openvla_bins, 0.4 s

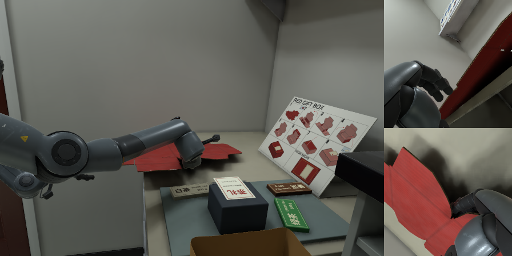R -1 76 952, -13 -38 91, 11 91 40, 96, tips 17 -13 122, 29 106 123, 6 107 125, -18 107 121. L -380 154 963, 65 30 70, -38 93 -5, 62, tips 17 -7 124, 27 -86 125, 6 -86 125, -16 -87 121. Base. Camera 1275, 5 -96 -27

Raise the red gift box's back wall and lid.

128 128 128 128 128 128 255 128 128 128 128 128 128 128 128 128 128 128 128 160 95 129 100 139 180 167 128 128 128 128 128 128 128 128 128 128 128 128 128 128 128
